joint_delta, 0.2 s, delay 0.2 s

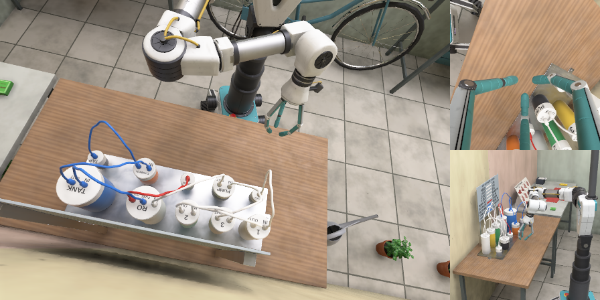R joints 84 32 -87 134 71 -101 119, 469 -44 204, 25 -8 -97, 91 -32 26, 30, tips 0 -21 200, 18 11 200, -19 11 200. Torso joints 368. Base. Camera 808 -358 909, -36 17 -92, 13 98 13

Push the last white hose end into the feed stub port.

R517498490508519507515501t500500500i500500500m500500500
